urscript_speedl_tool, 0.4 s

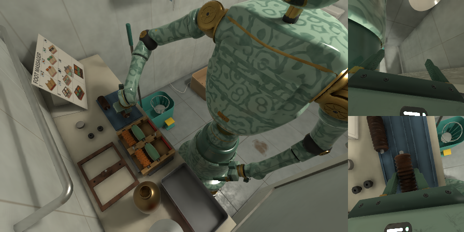R -241 785 566, -31 90 30, 79 7 61, 42. L 317 971 285, -75 64 16, -48 -36 -80, 110. Base. Camera 1606, 5 83 56, 100 -6 0

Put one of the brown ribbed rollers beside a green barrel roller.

speedl(in_tool([-0.101, 0.017, -0.161, -0.05, 0.06, -0.01]), a=5) # right
rq_move(190) # right
speedl(in_tool([0.000, 0.000, 0.000, 0.00, 0.00, 0.00]), a=5) # left
rq_move(0) # left
set_base([0.000, 0.000, 0.000])
